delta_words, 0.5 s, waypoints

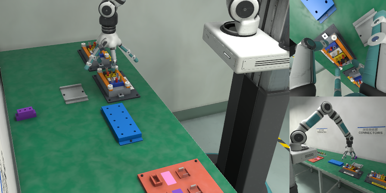R -130 732 1428, 0 100 0, -38 0 92, 87, tips 0 -51 146, 112 -37 130, 30 42 146, -30 42 147, -113 -37 129. Base. Camera 884, 2 53 85, 100 -3 0

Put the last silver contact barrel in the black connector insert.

R down 8 near 1 tipaway 0 open 1t500500500i500500500m501501500r499501500l500500500
